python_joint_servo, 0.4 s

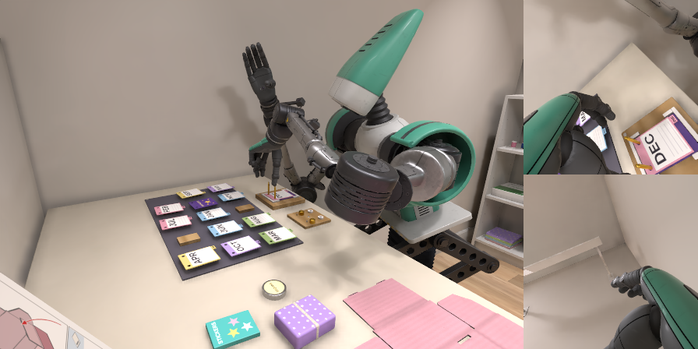R joints 46 13 1 137 88 -17 2, 450 -113 394, 27 88 39, 20 -45 87, 96, tips 15 -12 123, 21 106 124, 4 106 125, -13 107 122, -28 104 102. L joints 115 38 -75 123 86 -68 17, 448 -37 76, 8 1 -100, -35 93 -2, 71, tips 15 -4 125, 24 -90 125, 6 -90 125, -9 -40 66, -22 -39 59. Torso joints 83. Base. Camera 578 820 362, -13 -94 -31, -99 14 -1
right.servo_j([0.810, 0.232, 0.009, 2.394, 1.536, -0.292, 0.040])
right.gripper.move(0.096)
right.move_thumb(0.015, -0.012, 0.123)
right.move_index(0.021, 0.106, 0.124)
right.move_middle(0.004, 0.106, 0.125)
right.move_ring(-0.013, 0.107, 0.122)
right.move_little(-0.028, 0.104, 0.102)
left.servo_j([1.999, 0.668, -1.307, 2.144, 1.507, -1.179, 0.294])
left.gripper.move(0.071)
left.move_thumb(0.015, -0.004, 0.125)
left.move_index(0.024, -0.090, 0.125)
left.move_middle(0.006, -0.090, 0.125)
left.move_ring(-0.009, -0.040, 0.066)
left.move_little(-0.022, -0.039, 0.059)
torso.move(0.083)
base.move(0.000, 0.000, 0.000)

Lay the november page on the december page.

right.servo_j([0.812, 0.233, 0.009, 2.395, 1.531, -0.291, 0.047])
left.servo_j([1.936, 0.540, -1.312, 1.783, 1.584, -1.153, 0.019])
left.move_little(-0.021, -0.039, 0.059)
